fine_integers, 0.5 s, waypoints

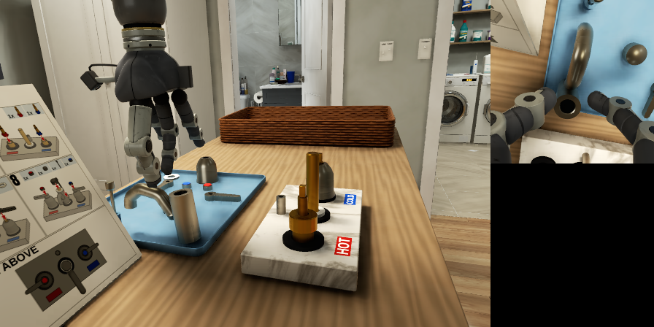R 681 128 968, 1 0 -100, 29 -96 0, 33, tips 0 -29 176, 30 124 157, 0 27 178, -30 125 157. Base. Camera 328 537 1117, 43 -86 -28, -90 -43 -5
68121,12802,96826,31053,4554,88,3309,0,-2931,17593,3034,12425,15739,0,2708,17792,-3034,12495,15681,0,0,0

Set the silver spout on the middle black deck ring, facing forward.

68210,12739,91543,31035,4685,69,3388,0,-2932,17568,3034,12430,15778,0,2748,17802,-3034,12541,15610,14,-1,0
